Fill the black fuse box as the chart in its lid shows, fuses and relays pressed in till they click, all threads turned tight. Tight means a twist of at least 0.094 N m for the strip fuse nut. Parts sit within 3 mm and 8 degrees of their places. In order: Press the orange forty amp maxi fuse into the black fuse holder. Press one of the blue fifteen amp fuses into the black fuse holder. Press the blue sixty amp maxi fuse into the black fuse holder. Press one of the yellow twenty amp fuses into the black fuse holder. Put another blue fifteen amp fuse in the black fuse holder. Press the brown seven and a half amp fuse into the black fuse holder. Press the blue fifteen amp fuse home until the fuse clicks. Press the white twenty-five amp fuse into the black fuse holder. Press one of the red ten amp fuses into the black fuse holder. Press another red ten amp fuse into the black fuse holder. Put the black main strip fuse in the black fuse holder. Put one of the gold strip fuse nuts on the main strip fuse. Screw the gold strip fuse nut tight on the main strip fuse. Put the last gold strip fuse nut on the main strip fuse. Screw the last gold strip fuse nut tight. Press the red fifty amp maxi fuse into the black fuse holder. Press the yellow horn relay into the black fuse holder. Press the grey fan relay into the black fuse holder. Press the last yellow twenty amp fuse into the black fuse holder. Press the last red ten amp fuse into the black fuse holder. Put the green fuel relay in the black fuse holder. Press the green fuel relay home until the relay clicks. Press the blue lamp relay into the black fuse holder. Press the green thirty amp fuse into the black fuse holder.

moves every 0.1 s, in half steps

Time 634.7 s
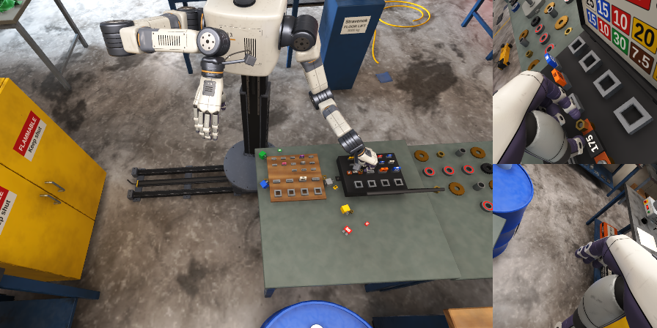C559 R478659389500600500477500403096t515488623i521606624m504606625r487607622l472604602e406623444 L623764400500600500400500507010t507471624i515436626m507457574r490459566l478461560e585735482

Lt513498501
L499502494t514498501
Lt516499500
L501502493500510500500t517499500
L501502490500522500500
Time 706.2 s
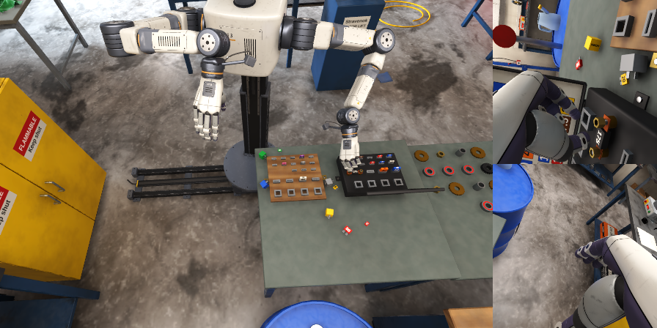C559 R478659389500600500477500403096t515488623i521606624m504606625r487607622l472604602e406623444 L610756400547583470544508589008t515470625i515436626m506457574r490459565l479460559e634680501

L500482497487460525500l500501501e457582555
L499490494486452530500e451586543
L499494494486450530500
L501498496488448529500
L503502497490448528500
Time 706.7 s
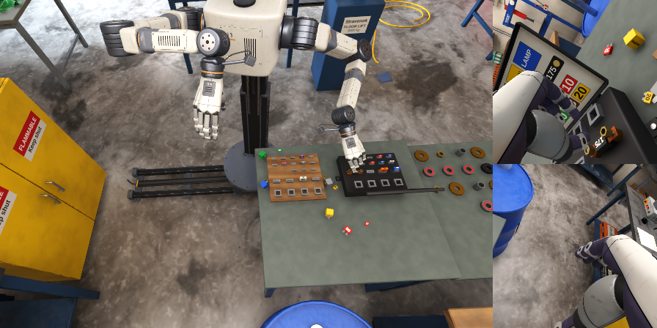C559 R478659389500600500477500403096t515488623i521606624m504606625r487607622l472604602e406623444 L610754400536590477499525597008t515470625i515436626m506457574r490460566l479461560e621701511

L503506497490446528500
L501508498491444526500e434576492
L501508498494444523500
L501508498496444523500
L503510497496444523500
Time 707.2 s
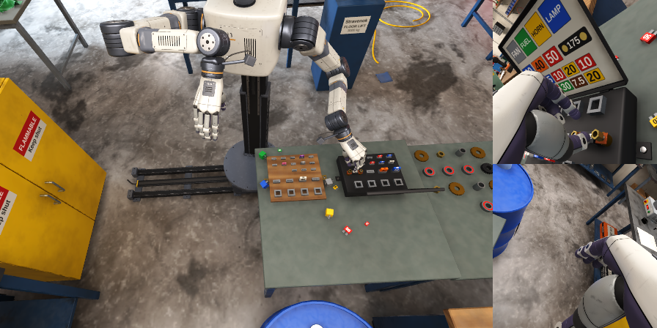C559 R478659389500600500477500403096t515488623i521606624m504606625r487607622l472604602e406623444 L610756399523596485446525580008t515470625i515436626m506457574r490460566l479461560e603721508

L504510498498444522500e438554456
L503510500501442521500e443546447
L501510498502442520500
L503510497503442518500
L503510497506442518500
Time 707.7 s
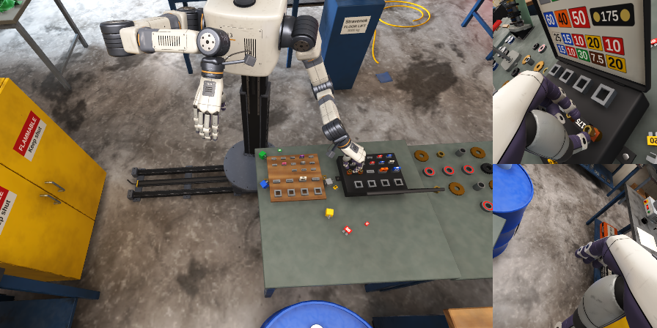C559 R478659389500600500477500403096t515488623i521606624m504606625r487607622l472604602e406623444 L610759399509599493409511540008t515470625i515436626m506457574r490460566l479461560e587734494

L501510498507446516500
L501510498508452512500
L503518500506466508500e479506459
L503524500503482505500
L502518501502494501500
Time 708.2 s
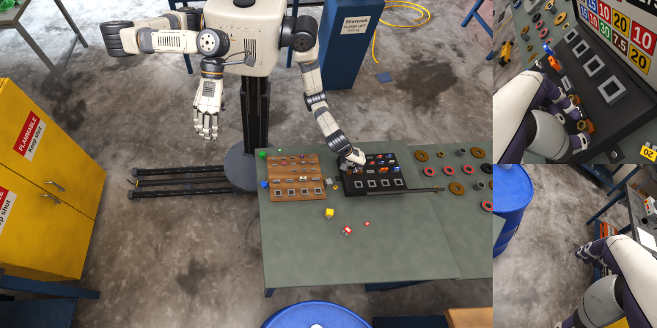C559 R477659389500600500477500403096t515488623i521606624m504606625r487607622l472604602e406623444 L610763399500600500400500505008t515470625i515436626m506457574r490460566l479461560e578737481

hold
hold
hold
L501500498500512500500
L501500498500524500500
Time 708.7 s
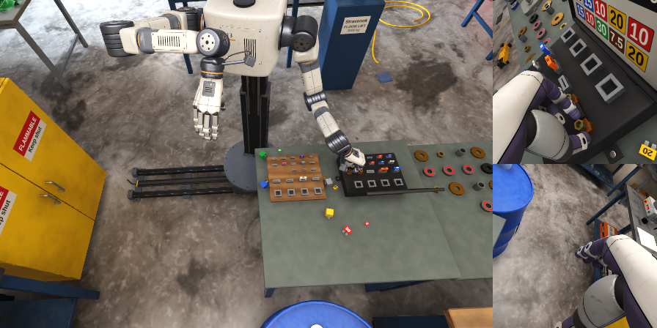C559 R477659389500600500477500403096t515488623i521606624m504606625r487607622l472604602e406623444 L610764399500600500400500510008t515470625i515436626m506457574r490460566l479461560e579737482

L502500501500538500500
L502502501500552500500
L502502501500560500500e552478556
L500500500499562502500
L500500500499560502500
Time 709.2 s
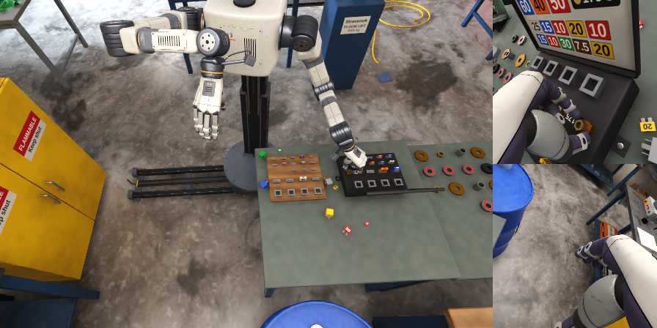C559 R478659389500600500477500403096t515488623i521606624m504606625r487607622l472604602e406623444 L610764399500600500414500552008t515470625i515436626m506457574r490460566l479461560e590732494

L500502500500556500500
L500500500500542500500
L500500500499528502500t500494500i501506500
L500500500499514502500e519486511
Lt500494500i501506500
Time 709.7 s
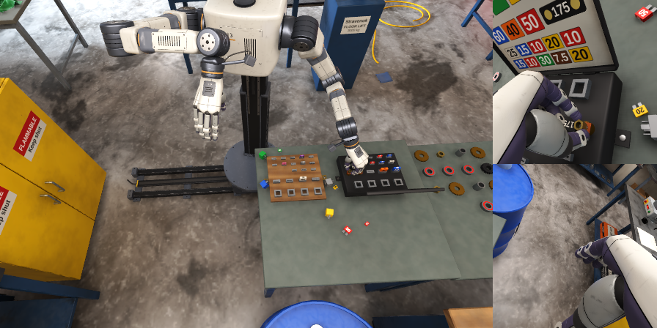C559 R478659389500600500477500403096t515488623i521606624m504606625r487607622l472604602e406623444 L610764399500600500437500578002t515466625i516440626m506456574r490460566l479461560e599726501

L500500500500502500500t500498499i500502499
L500502500500506500500t501492497i501507497m500500499l500500499
L500502500500528500500t501486495i502514495m500500497r500500497l501500497
L500500500500556500500t502482494i503518494
L500500500500582500500i503517494m500500497r500500497l501499497
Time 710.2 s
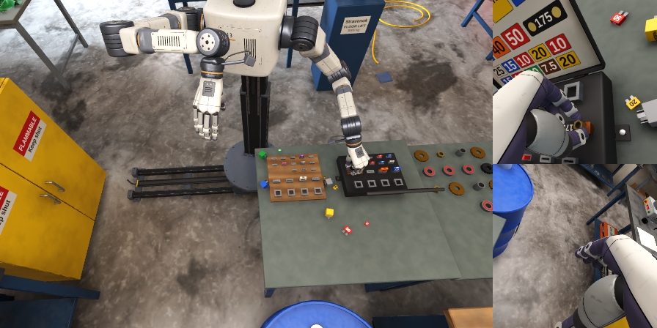C559 R477659389500600500477500403096t515488623i521606624m504606625r487607622l472604602e406623444 L610764399500600501462500592000t515464624i516442625m506456572r490460563l479461557e606721504

L500500500499596502500m500500497r500500497l501500497
L500500500499596502500m500500497l501500497
L500500500499588502500m500500497r500500497l500500498
L500500500502576501500m500500497r500500497l500500498e558416455
L500500500502564501500
